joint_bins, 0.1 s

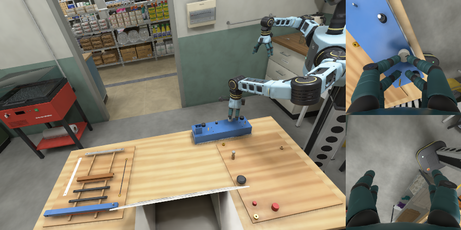R joints 112 86 -98 125 -81 101 69, 363 -340 239, -1 0 -100, -87 50 1, 112, tips 19 -66 131, 19 66 131, -19 66 131, -19 -66 131. L joints 93 69 -106 104 -93 78 -52, 459 335 99, 1 2 -100, 4 -100 -2, 11, tips 19 14 130, 19 -13 129, -19 -13 129, -19 12 130. Torso joints 718. Base. Camera 361 1186 770, 41 -69 -60, -90 -41 -14

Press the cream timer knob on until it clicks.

128 128 128 128 128 128 128 255 128 128 128 128 128 128 128 128 128 128 128 128 128 128 128 128 128 129 128 82 128 128 128 128 128 128 128 128 128 128 128 128 128 128 128 128
